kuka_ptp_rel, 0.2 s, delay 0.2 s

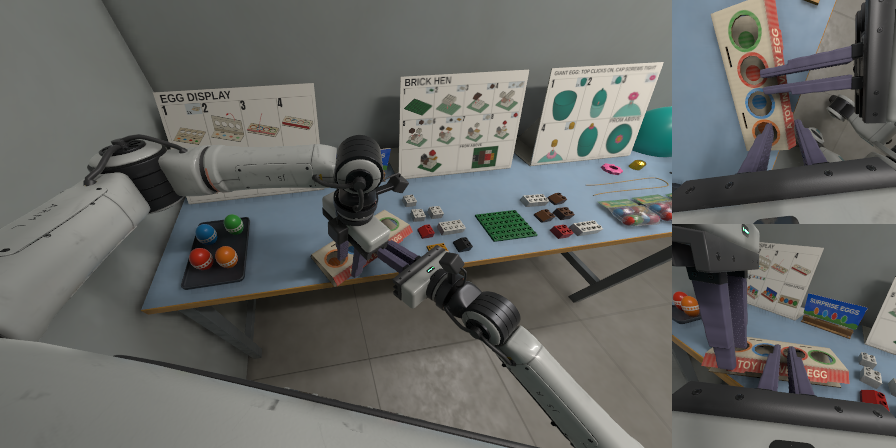R joints 3 34 -35 121 -147 30 -3, 467 -22 54, 65 69 -31, 73 -69 0, 13. L joints 78 19 -84 103 -100 94 40, 401 29 54, 0 0 -100, -68 -73 0, 40. Torso joints 329. Base. Head 10 50. Camera 145 14 493, 63 11 -77, 18 -98 0

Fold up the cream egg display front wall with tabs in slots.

L: PTP_REL {A1 0.05, A2 1.26, A3 0.53, A4 -2.34, A5 0.56, A6 -0.47, A7 -3.59}
L: GRIP(112.0)
